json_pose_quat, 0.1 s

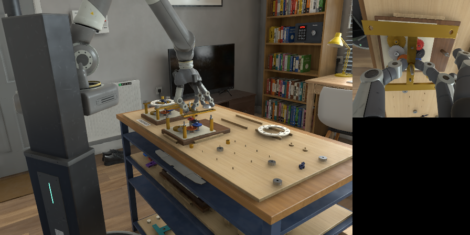R 368 -295 139, 5 -3 -100, 86 -51 6, 11, tips 0 -19 175, 30 95 176, 0 15 178, -30 101 174. Base. Camera -692 -810 461, 84 46 -30, 47 -88 -5
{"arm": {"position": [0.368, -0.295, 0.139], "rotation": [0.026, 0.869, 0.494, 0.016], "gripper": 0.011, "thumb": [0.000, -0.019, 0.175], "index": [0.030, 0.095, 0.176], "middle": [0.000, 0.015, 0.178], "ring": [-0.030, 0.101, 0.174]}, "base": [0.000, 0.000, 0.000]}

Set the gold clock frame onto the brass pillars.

{"arm": {"position": [0.363, -0.292, 0.130], "rotation": [0.022, 0.869, 0.494, 0.014], "gripper": 0.000, "thumb": [0.000, 0.009, 0.161], "index": [0.030, 0.095, 0.177], "middle": [0.000, -0.029, 0.150]}}
